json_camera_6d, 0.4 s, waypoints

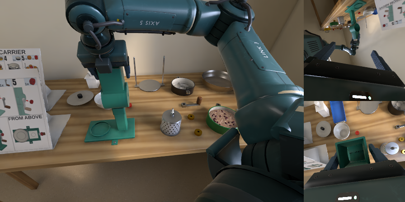R -125 -84 425, -6 35 94, 99 -7 9, 85. L -425 140 100, 60 -30 74, -66 -71 24, 110. Base. Head -36 39. Camera 466, 0 -78 -63
{"right": {"position": [-0.125, -0.084, 0.425], "rotation": [-0.094, -0.935, 0.342, 0.994, -0.068, 0.087], "gripper": 0.085}, "left": {"position": [-0.425, 0.140, 0.100], "rotation": [-0.456, 0.630, 0.629, -0.658, -0.714, 0.238], "gripper": 0.110}, "base": [0.000, 0.000, 0.000], "head": [-0.630, 0.681]}

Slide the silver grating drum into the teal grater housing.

{"right": {"position": [-0.104, -0.128, 0.347], "rotation": [-0.202, -0.924, 0.326, 0.972, -0.149, 0.179], "gripper": 0.110}, "left": {"position": [-0.425, 0.140, 0.100], "rotation": [-0.456, 0.630, 0.629, -0.658, -0.715, 0.238], "gripper": 0.110}, "base": [0.000, 0.000, 0.000], "head": [-0.629, 0.681]}
